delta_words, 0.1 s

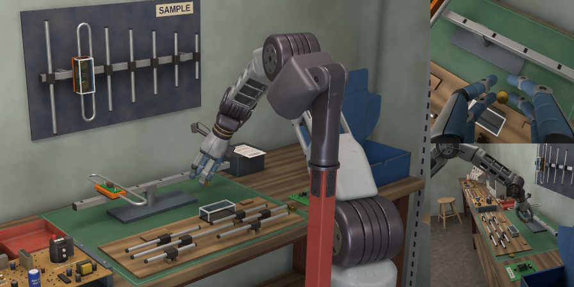R -43 701 1852, -40 90 16, 38 0 93, 16, tips 18 -16 147, 18 16 147, -18 18 147, -18 -18 147. Base. Camera 806, 0 31 95, 100 0 0

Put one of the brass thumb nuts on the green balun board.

R left 56 up 11 near 11 ccw 5 open 1t500501500i500500500m500490496r500510496 B500500500
